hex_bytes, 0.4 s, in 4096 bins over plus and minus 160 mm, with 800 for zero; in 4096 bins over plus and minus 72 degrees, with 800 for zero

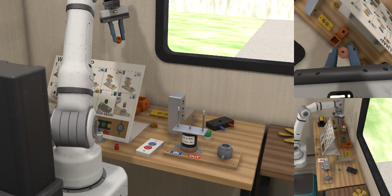R -113 219 1375, 19 98 -1, -91 17 -39, 25. Base. Camera 566, 0 33 94, 100 -1 0

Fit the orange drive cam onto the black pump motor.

B296098826E47CAB17E06800800800
